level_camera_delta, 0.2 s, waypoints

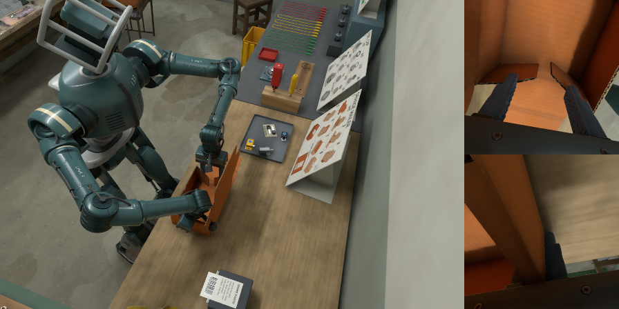R -128 1075 565, -35 93 12, -32 1 -95, 10. L -26 1013 751, 3 100 -1, -95 3 30, 59. Base. Camera 1100, 4 77 64, 100 -5 0

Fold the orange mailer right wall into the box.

R495514497500499509510 L502509500501500499501 B500500500
